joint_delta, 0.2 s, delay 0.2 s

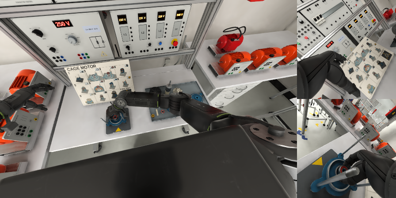R joints 46 3 -82 74 65 -50 -31, 391 162 81, 0 0 -100, -7 100 0, 26, tips 12 19 104, 20 58 105, 5 58 105, -9 36 47, -18 35 43. L joints -26 51 39 123 84 -54 -22, 429 382 337, 38 -18 -91, -82 38 -42, 81, tips 13 10 103, 18 -89 104, 3 -90 105, -11 -90 102, -24 -88 86. Torso joints 796. Base. Camera 118 -11 719, 49 -10 -86, -20 -98 0

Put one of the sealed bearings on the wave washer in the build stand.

R494495499484503508487485t501511498i499495499m500494498r500499500l500500500 L501500499499500500500500t500500500 B500500500
